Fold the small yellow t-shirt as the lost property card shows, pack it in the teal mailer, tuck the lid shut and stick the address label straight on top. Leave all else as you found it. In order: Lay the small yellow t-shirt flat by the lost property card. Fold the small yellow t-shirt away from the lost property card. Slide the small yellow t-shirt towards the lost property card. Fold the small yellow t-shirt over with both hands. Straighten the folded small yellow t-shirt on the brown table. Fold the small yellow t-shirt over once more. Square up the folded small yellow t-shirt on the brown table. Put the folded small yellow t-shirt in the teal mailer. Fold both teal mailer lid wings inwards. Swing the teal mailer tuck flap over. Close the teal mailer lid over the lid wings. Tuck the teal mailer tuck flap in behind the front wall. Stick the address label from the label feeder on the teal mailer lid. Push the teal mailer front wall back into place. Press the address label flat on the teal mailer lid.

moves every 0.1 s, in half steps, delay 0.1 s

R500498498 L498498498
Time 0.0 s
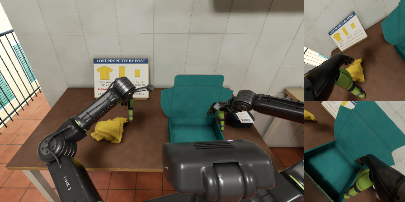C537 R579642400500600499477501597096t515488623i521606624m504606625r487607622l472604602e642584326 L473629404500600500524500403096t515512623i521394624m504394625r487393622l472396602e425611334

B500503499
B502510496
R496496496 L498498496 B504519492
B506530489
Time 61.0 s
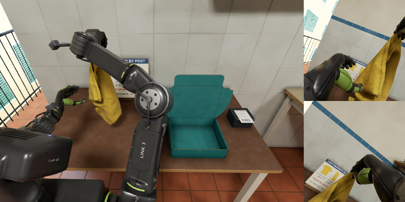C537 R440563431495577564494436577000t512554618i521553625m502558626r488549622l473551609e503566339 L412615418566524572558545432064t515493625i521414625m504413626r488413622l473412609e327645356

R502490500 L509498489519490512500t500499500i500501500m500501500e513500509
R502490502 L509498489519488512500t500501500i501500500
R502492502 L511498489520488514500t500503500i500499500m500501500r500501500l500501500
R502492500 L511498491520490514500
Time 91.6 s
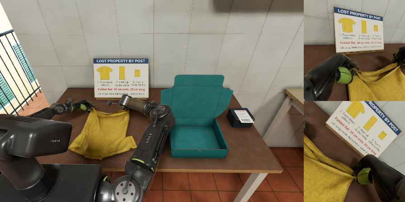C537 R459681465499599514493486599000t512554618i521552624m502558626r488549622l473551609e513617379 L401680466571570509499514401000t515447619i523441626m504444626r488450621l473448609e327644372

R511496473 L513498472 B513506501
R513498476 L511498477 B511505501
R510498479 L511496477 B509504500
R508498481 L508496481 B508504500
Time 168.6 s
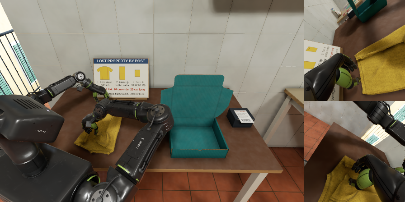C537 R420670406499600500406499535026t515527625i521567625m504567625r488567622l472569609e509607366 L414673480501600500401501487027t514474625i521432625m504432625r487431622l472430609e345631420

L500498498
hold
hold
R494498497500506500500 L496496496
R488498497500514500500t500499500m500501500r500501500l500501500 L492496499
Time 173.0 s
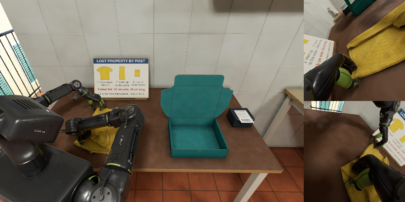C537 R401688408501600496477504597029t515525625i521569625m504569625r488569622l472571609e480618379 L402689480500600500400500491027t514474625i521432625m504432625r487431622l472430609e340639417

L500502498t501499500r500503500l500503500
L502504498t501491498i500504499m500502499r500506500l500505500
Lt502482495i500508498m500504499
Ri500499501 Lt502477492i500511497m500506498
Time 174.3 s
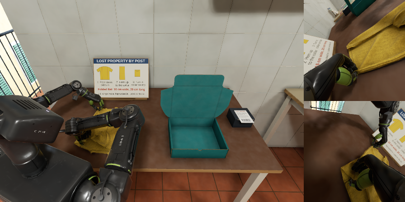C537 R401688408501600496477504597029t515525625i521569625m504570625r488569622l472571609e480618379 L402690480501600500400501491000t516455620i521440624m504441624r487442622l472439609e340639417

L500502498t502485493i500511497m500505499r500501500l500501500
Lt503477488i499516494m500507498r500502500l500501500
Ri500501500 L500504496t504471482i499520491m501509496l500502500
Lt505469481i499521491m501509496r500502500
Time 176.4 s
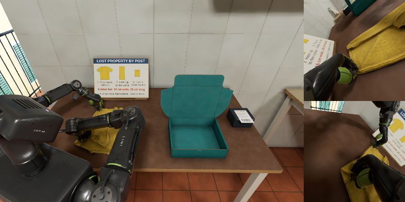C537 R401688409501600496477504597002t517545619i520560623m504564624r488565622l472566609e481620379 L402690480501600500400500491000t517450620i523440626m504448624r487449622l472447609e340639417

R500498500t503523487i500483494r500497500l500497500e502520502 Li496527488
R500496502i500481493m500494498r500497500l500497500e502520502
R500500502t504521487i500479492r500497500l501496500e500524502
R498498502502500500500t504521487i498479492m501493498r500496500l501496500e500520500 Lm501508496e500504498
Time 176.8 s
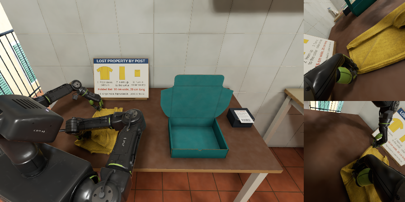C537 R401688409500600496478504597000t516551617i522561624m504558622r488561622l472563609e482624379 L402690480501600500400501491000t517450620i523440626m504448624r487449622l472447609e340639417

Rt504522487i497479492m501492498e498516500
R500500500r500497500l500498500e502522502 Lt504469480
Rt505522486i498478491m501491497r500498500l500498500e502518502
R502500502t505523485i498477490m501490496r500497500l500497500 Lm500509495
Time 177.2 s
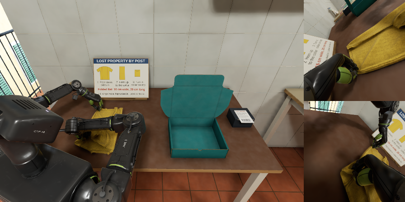C537 R400688410501600497478503597000t516552618i522560625m504558624r488557622l473559609e482629379 L402689480500600500400500491000t518450620i523440626m504448624r487449622l472447609e340639417

R500500500t505524485i498476490 Lr500501500
hold
R500498498m501489496 Lt504469479
Ri501475489m501489495r500499500l500499500 Ll500501500
Rt507525484i501474489
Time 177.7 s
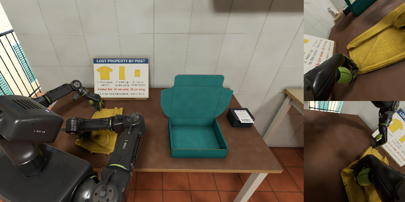C537 R400688410501600497478503597000t514552618i518561625m504558624r488555622l473556609e482630379 L402689480501600500400501491000t518450621i523440626m503449623r487450622l472447609e340639417

Rm501488495 Li496528487
Rr500499500l500499500
Rt505525484
Rm500487494r500499500l500499500
Ri496475488r500499500
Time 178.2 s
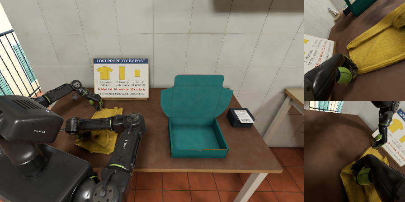C537 R400688410501600497478503597000t515552618i524559626m505558625r488553622l473555609e482630379 L402689480501600500400501491000t517450620i522439626m503449623r487450622l472448609e340639417

Rt505526483l500499500
Rm501487494r500499500
hold
Ri498474488
hold
Rm502486494
hold
Rl500499500
Rr500499500
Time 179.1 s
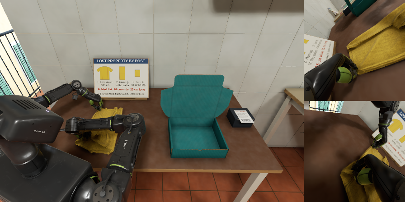C537 R400688410501600497478503597000t514553619i522559626m504558625r488552622l472554609e482630379 L402689480501600500400501491000t517449620i521439627m503449623r487450622l472448609e340639417

hold
hold
hold
hold
hold
hold
hold
hold
hold
hold
hold
hold
hold
Lt504471480
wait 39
R502490498e500510500 L500502498500500504500
R502482498502498500500e506514499 L500498498
R504474500502496502500e508516497 L502492498501500506500i498531486
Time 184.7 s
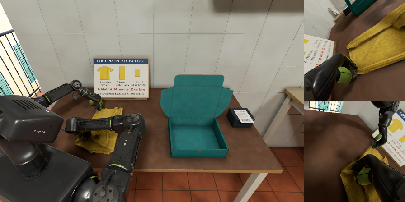C537 R400688410501600497478503597000t515553619i522559626m504558626r488551622l472553609e482630379 L402689480500600500400500491000t518448620i521438627m503450623r487450622l472448609e340639417

R506468499502494502500e510504499 L502486498501500506500
R508464501504494500500 L506482497501500506500
R510468499504494500500 L506488495499500506500
R508458499502494502500 L508476499501500506500e515480506
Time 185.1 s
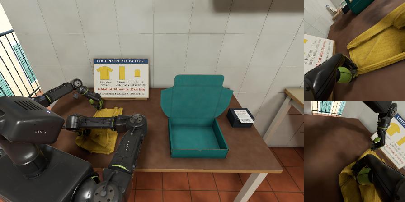C537 R401683411500600498474502597000t515553619i522559626m504558626r488551622l472553609e485631379 L402688480497600500400497491000t518448620i522438627m503450623r487450622l472448609e341638418

R512464499500492500500e514472496 L510484497501500506500
R516462502502490500500e519466494 L512484499501500506500
R520462502502488500500 L512486499501500508500
R522466502500488500500 L514486496499500508500
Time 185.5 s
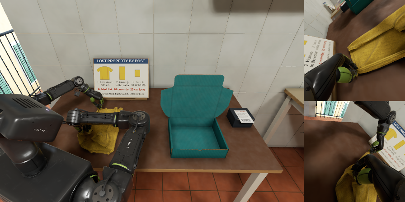C537 R404674412500600500468500595000t515553619i522559626m504558626r488551622l472553609e488625378 L404684480492600500401492491000t518448620i522438627m503451623r487450622l472448609e344634419

R525468503500488502500 L516486496499500508500
R527480505500488502500 L516492496501500508500
R531488505500488500500 L518494496501500508500
R532496502500486500500 L516496496499500508500
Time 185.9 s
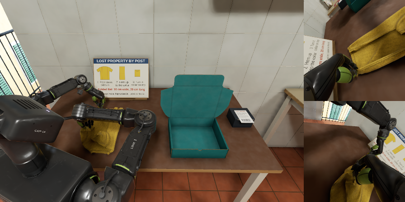C537 R408669412500600500461500592000t515553619i522559626m504558626r488551622l472553609e495623376 L407683480487599499401487491000t518448620i522438627m503451623r487450622l472448609e348633420

R534500502500486500500 L516498496499500508500
R537502504500486500500 L516498498501500508500
R539502504500486500500 L516496498501500510500
R538502502500486500500 L516496496499500510500
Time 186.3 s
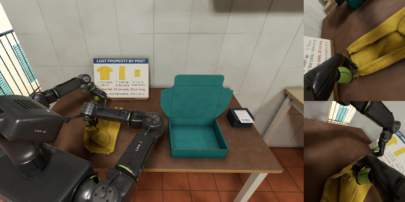C537 R416668414500600500451500587000t514553619i522559626m504558626r488551622l472553609e503625373 L410683480480598499402480491000t518448620i522438627m503451623r487450622l472448609e352632421

R536504502500486500500 L516498496499500508500
R534508502500486500500 L514500496499500508500
R530514503500486500500e526526485 L512502497499500508500
R530518503500488500500 L512504497501500508500
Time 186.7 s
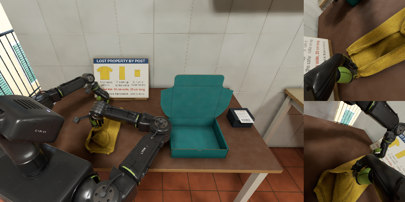C537 R423670415500600500442500581000t514553619i522559626m504558626r488551622l472553609e510627369 L413683480474596498404474491000t518448620i522438627m503451623r487450622l472448609e358630422

R528520501500488500500 L512504499501500508500
R524522499502488500500 L510506499501500508500
R520522500502490500500 L510506497499500506500
R516518500500492500500 L508504497499500506500
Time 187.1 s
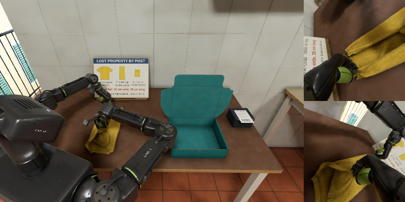C537 R429674416500600500435500576000t514553618i522558626m504558626r488551622l472553609e515632366 L415684480468595498406468491000t518448620i522438627m503451623r487450622l472448609e363630423

R512512501i497474488 L506502497
R506506497500498500500
hold
Rt506526482
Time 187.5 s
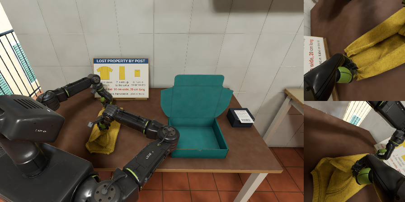C537 R432678416500600500432500573000t515553619i523558626m504558626r488551622l472553609e517634364 L416685480465594497407465491000t518448620i522438627m503451622r487450622l472448609e365630423

R502498498m501486493
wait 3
R502500498 L502498496
R504504498
R508508499 L504500498
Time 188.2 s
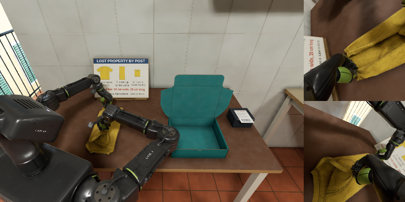C537 R432678416500600500432500573000t515553619i523558626m505558626r488551622l472553609e517634364 L416685480466594497407465491000t518448620i522438627m503451623r487450622l472448609e365630423

R510508499 L506500497
R510510499 L508502495
R510510497 L506500495
R508510499 L506500497
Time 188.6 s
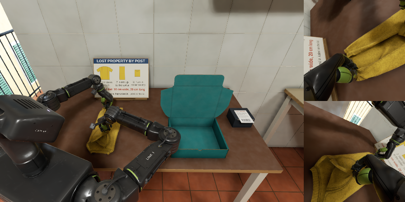C537 R434681416500600500432500573000t515553619i523558626m505558626r488551622l472553609e518636363 L417686480466594497407465491000t518448620i522438627m503451623r487450622l472448609e366631423

R508510499 L506500497
R508508499 L506500497500502500500
R506504497 L504500498
hold
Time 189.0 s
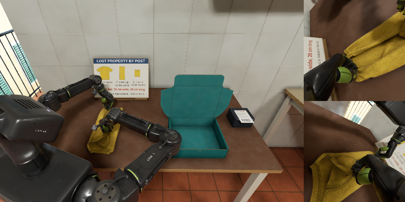C537 R435683416500600500432500573000t515553619i523558626m505558626r488551622l472553609e519637362 L418686480466594497407465492000t518448620i522438627m503451623r487450622l472448609e367631423

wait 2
R502498498t505523485i496477489m500487493 L502498496t503475483i497528487m501505497l500499500
R504500498t503507496i497487494m500494496r500505500l500505500 L506498495500498500500t500491495i498518493m501499500r500495500l500495500
R508500495t501485504i498501499m500502499r500508500l500510500 L508498497t497514503i498504497m501489502r500488500l500490500
R509502495t500480506i498503500m500503500r500508499l500509500 L510498497t496519505i498502499m501489503r500492499l500492500
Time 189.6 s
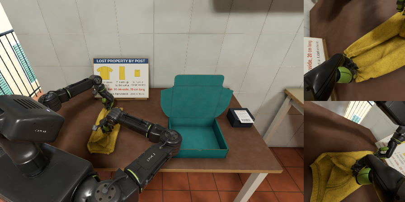C537 R436683416500600500432500573000t515553619i524558626m504558626r488552622l472554609e519638362 L419687480466594497407465491000t519448620i523438627m503451622r487449622l472447609e368631423

R509500495t501471506i498509499m500509499r500512500l500510500 L512498497t496529505i499496498m500481503r500488500l500490500
R509500495t501479503m500508500l500508500 L514496496t497523503m500487502l500491500
R511500495t500491501i499505500m500505500 L512496497t499510501i500495500m500493501
R513500494t499500500 L512496497t501500500m500499500
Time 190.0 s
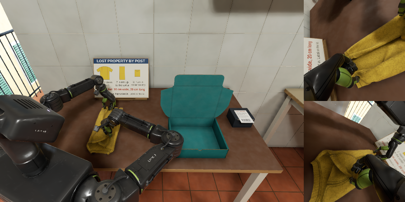C537 R438684416500600500432500573024t515527625i521565625m504566625r488565622l472566609e521638360 L421687480466594497407465491024t515473625i521435625m504434625r487435622l472435609e370631423

R511498495t500503500 L512496497t501497500m500502500
R511498495 L510496497
R509496495 L508494497t500499500
R509494495 L508492497
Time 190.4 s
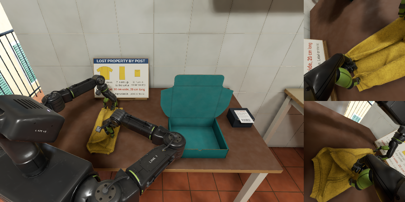C537 R440684415500600500432500573025t515527625i521566625m504567625r488567622l472569609e523638359 L423687480466594497407465491025t515474625i521434625m504433626r487433622l472431609e372631423

R508492495 L506490497
R508490495 L504490498
R506490497 L504490498
R504492498 L504492498
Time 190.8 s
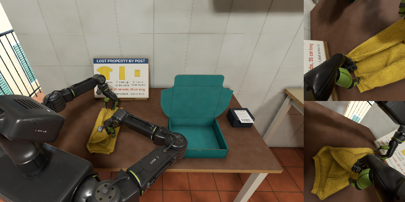C537 R442683414500600500432500573024t515527625i521566625m504567625r488567622l472569609e524638357 L425685480466594497407465491024t515473625i521434625m504434626r487433622l472431609e374630423

hold
hold
hold
R502490500 L498488496
R506480501 L498478496
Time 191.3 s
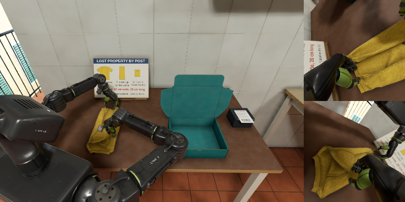C537 R442682414500600500432500573024t515527625i521566625m504567625r488567622l472569609e524637357 L425685480466594497407465491024t515473625i521434625m504434626r487433622l472431609e374630422

R508470501 L498468496502500498500
R510462501502500500500e504476498 L498462496
R512458503e504474498 L498458496
R512460503e504476498 L498458496
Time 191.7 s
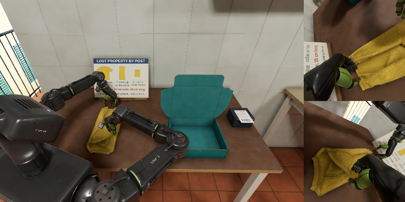C537 R444676415500600500432500573024t515527625i521566625m504567625r488567622l472569609e525634357 L425679480466594497406466491024t515473625i521434625m504434626r487433622l472431609e373627423

R510470501 L498468496
R506476501 L498476498
R502488500 L500488498
hold
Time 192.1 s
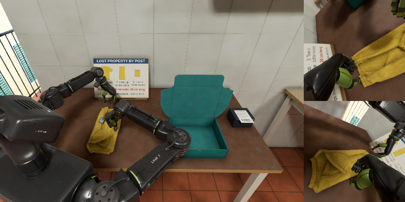C537 R446670416500600501432499573024t515527625i521566625m504567625r488567622l472569609e526630356 L424672480467594497406466491024t515473625i521434625m504434626r487433622l472431609e373624422

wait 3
L500498496
hold
hold
R500498514 L494498497502494498500e488492503
R500498532500502500500t500499500i500501500m500501500r500501500l500501500 L490498497501488494500t500501500i500499500m500499500r500499500l500499500e468496500
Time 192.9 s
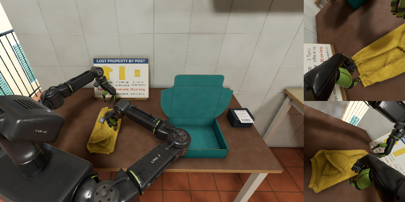C537 R446670416500600501432500573024t515527625i521566625m504567625r488567622l472569609e526630356 L424672480466594497406466491024t515473625i521434625m504434626r487433622l472431609e373624422

R497500549502504500500 L486496498503482490500
R497500561502506502500r500502500l500502500 L483496496505476489500i500498500m500498500r500498500
R498500569t500499500i500501500l500501500 L481496496505472489500r500499500l500499500
R498500573502504502500t500499500i500501500m500501500l500501500 L481496496505470487500t500501500r500499500l500498500
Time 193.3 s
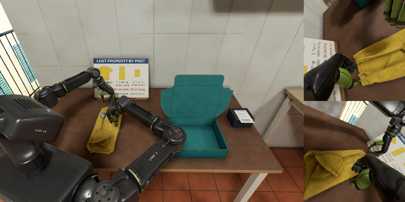C537 R446670424500600501433499574026t515526625i521567625m504568625r488568622l472570609e521630361 L422672479471596496406471481026t515474625i521433625m504433626r487432622l472430609e363624422

R498500573502506502500t500499500r500501500l500501500 L481496494504470485500i500499500r500499500
R498500575504506502500t500498500i500502500m500502500r500501500l500502500 L481496494504470485500t500502500i500499500m500499500
R498500575504506502500 L479496494506470485500r500499500
R498500573504506502500r500501500 L481496494505470487500i500499500m500498500r500499500l500499500
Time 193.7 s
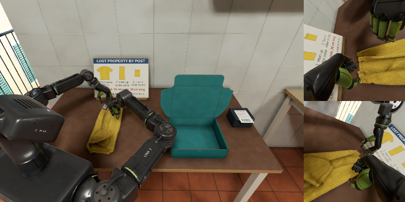C537 R445670442498600502436498577028t515525625i521568625m504569625r488569622l472571609e512632368 L418672479483598494412482457028t515475625i521431625m504432626r487431622l472429609e351625421

R499500566 L483498494505474489500r500499500
R500500558502504502500t500499500m500501500r500501500 L485498496505478489500t500501500i500499500r500499500
R501500544 L490496497503482492500
R499498530502504500500 L494496497501486494500
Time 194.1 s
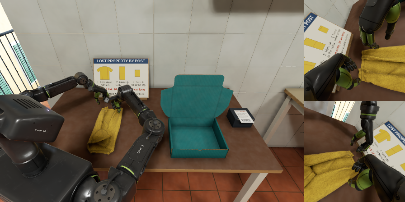C537 R444671458497600503439496579031t515524625i521570625m504570625r488570622l472572609e501632374 L415672478493600496421492440031t515476625i521430626m504430626r487430622l472428609e341626418

R500496516 L498496496
R502496504
hold
hold
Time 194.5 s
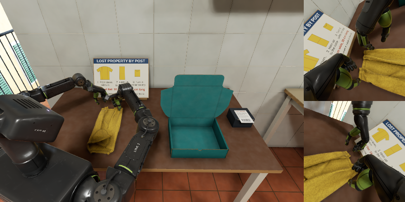C537 R444671462497600503440496580032t515523625i521570625m504571625r488571622l472572609e496632376 L414672478496600496424495435032t515476625i521430626m504430626r487429622l472428609e338626417

hold
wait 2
R504496496 L506498497 B500500502
R509496495 L510498497 B500499504
R514498496502502500500 L514498498500502500500e510494503 B500498506
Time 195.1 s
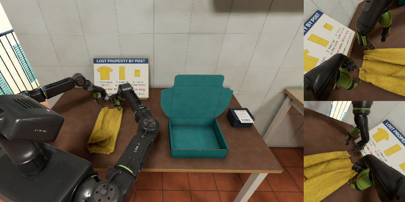C537 R444671462497600504440496580032t515523625i521570625m504571625r488571622l472572609e496632376 L414672478496600496424495435032t515476625i521430626m504430626r487429622l472428609e338626417

R515498494500504500500 L518496498500504500500 B500498509
R519498494500506500500 L522496500502506500500 B500498511
R521498494500506500500 L524498499502506500500 B500498513
R523498493500506500500 L528498499500506500500 B500497514
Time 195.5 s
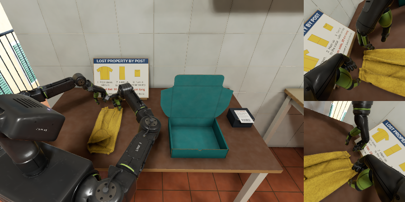C537 R445671462498600504440496580032t515523625i521570625m504571625r488571622l472572609e498632376 L414672478496600496424495435032t515476625i521430626m504430626r487429622l472428609e339626416

R527496493500506500500e519494492 L532496498500506500500 B500496516
R531498492500506500500 L534496500500506500500 B500496518
R533496492500508502500 L538496500500506500500 B500496519
R533498492500508500500 L538498500500508500500 B500496520
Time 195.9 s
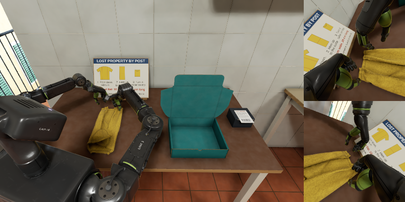C537 R445671462498600504440496580032t515523625i521570625m504571625r488571622l472572609e501631378 L414672478496600496425495435032t515476625i521430626m504430626r487429622l472428609e341626414

R537498492500508500500 L540498500500508500500 B500496521
R537498490500508500500 L542496501502510500500 B500496523
R539496490500510500500 L544498501502510500500 B500495523
R541498489500510500500 L546498499500510500500e544494511 B500495524
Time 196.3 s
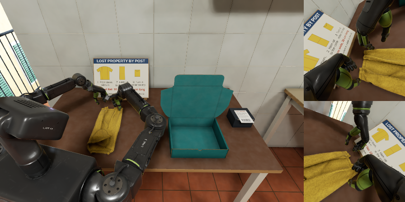C537 R444671462497600504440495580032t515523625i521570625m504571625r488571622l472572609e505632380 L413671478496600496424495435032t515476625i521430626m504430626r487429622l472428609e344627411

R541498491500508500500e529494487 L548498499500508500500 B500495524
R539498492500508500500e528494485 L546496501502508500500 B500495524
R539494492500510500500 L544496501502510500500 B500495524
R541498491500510500500 L544498501500510500500 B500495524
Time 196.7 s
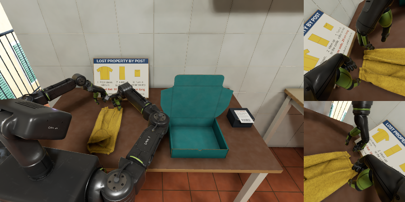C537 R444671462497600504439495579032t515523625i521570625m504571625r488571622l472572609e508631383 L413672478496600497425495434032t515476625i521430626m504430626r487429622l472428609e348626408

R539498492500508500500 L544498501500508500500 B500495523
R537498492500508500500 L542498499500508500500 B499495522
R535498492500508500500 L540496500500508500500 B499495522
R533498490500508500500 L538496500502508500500 B500496521
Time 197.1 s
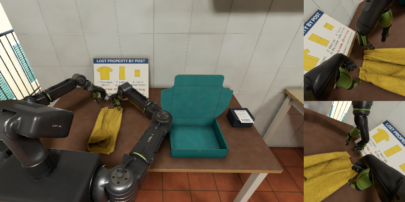C537 R444671463497600504439495579032t515523625i521570625m504571625r488571622l472572609e512631386 L413672478496600496425495434032t515476625i521430626m504430626r487429622l472428609e352626404

R531498492500508500500 L536496500502508500500 B500496519
R530498495500508500500 L532500500500508500500 B500496518
R525498493500506500500 L530498501500506500500 B500497517
R523496493500506500500 L528498499500504500500 B500497514
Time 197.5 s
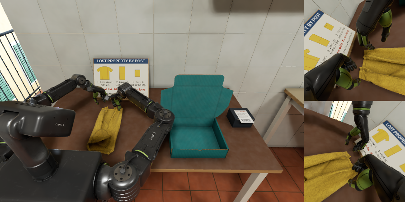C537 R444671462497600504439495579032t515523625i521570625m504571625r488571622l472572609e514631389 L413672478496600496425495434032t515476625i521430626m504430626r487429622l472428609e356627402

R519498494 L522498500500504500500 B500497512
R517498494500504500500 L518498498500504500500 B500498511
R514498496 L516498498502504500500 B500499509
R508498497500502500500 L510498499 B500499506
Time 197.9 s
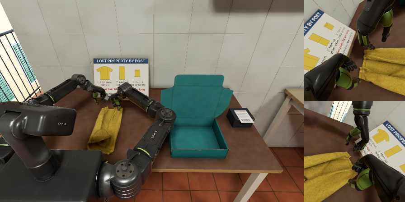C537 R443671462497600504439495579032t515523625i521570625m504571625r488571622l472572609e516631390 L413671478496600496425495434032t515476625i521430626m504430626r487429622l472428609e359627400

R504498498 L506496499500502500500 B500499504
R504498498
hold
hold
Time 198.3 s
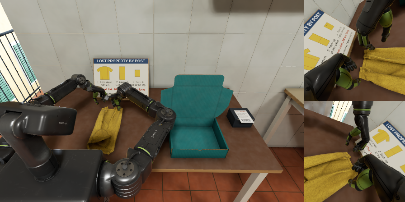C537 R443671462497600504439495579032t515523625i521570625m504571625r488571622l472572609e516632391 L412671478496600496425495434032t515476625i521430626m504430626r487429622l472428609e360627399

L498498496
hold
hold
R497498512 L502498502500498500500
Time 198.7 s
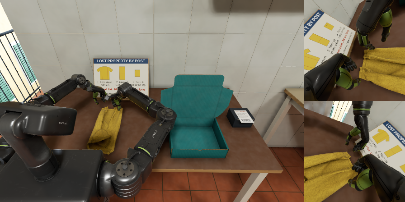C537 R443671462497600504439495579032t515523625i521570625m504571625r488571622l472572609e516632391 L412671478496600496425495434032t515476625i521430626m504430626r487429622l472428609e360627399

R497498528498500498500 L505498506500494500500
R497502543496502496500 L507502509500490500500
R494504553493502495500 L506504513500488500500
R494508553493502495500 L505508511500486500500
